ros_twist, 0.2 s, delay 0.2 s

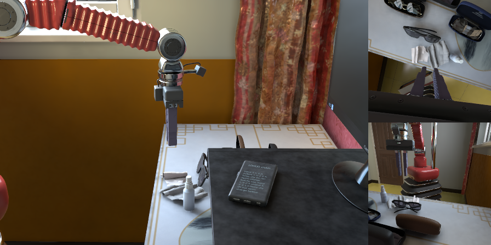R 418 568 915, 0 -1 -100, 81 -59 0, 20. Camera 1230 -202 1441, -65 65 -39, 71 70 -1

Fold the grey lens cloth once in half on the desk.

twist: {linear: {x: 0.164, y: 0.010, z: -0.064}, angular: {x: 0.02, y: 0.02, z: 0.64}}
gripper: {position: 0.020}
